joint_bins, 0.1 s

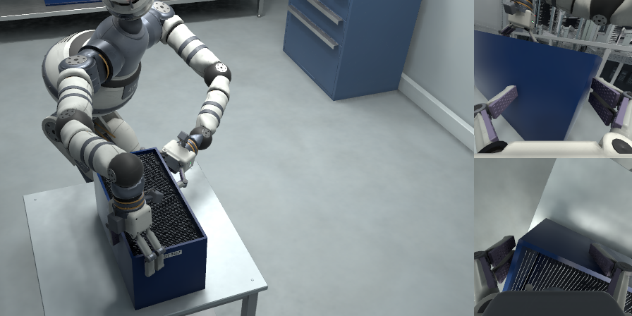R joints 127 62 103 38 76 99 -97, 457 -617 787, 6 -6 -100, -94 32 -8, 120. L joints 99 -10 81 68 15 -21 67, 343 -343 766, -16 -99 0, -96 16 21, 120. Torso joints 312. Camera 942 -1359 1733, -27 75 -60, 92 38 6

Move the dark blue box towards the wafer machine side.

129 127 128 127 127 129 128 255 128 128 129 129 128 128 128 255 128
